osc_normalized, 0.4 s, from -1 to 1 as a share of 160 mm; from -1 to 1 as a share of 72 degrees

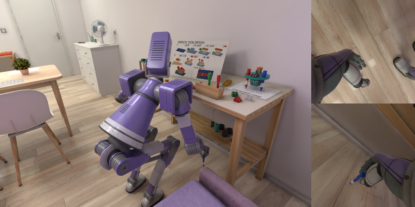R 502 -194 137, -4 -9 -100, 98 -20 -2, 10, tips 15 35 124, 23 61 125, 6 60 125, -10 43 56. L 255 304 206, -85 -4 -53, -53 17 83, 40, tips 15 -19 124, 24 -74 126, 6 -74 125, -10 -40 66. Base. Camera -519 -750 1168, 61 66 -43, 71 -70 -6

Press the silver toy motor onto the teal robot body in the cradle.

[0.000, 0.000, 0.000, 0.000, 0.000, 0.000, 1.00, 0.000, 0.000, 0.000, 0.000, 0.000, 0.000, 0.000, 0.000, 0.000, 0.000, 0.000, 0.000, -0.090, 0.083, -0.244, 0.260, 0.066, 0.402, 0.17, 0.000, 0.000, 0.000, 0.000, 0.000, 0.000, 0.000, 0.000, 0.000, 0.000, 0.000, 0.000, 0.000, 0.000, 0.000]
